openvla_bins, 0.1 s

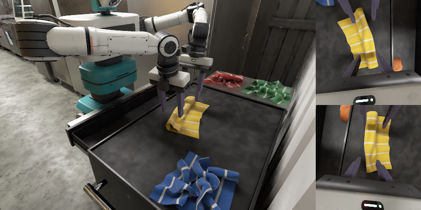R 55 21 657, 13 75 65, 83 28 -49, 60. L 138 -42 758, -10 93 36, -83 -28 48, 60. Base. Camera 1382, 0 -85 -53

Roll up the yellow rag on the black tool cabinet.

128 129 129 128 124 126 92 125 129 131 127 127 127 91 128 128 128
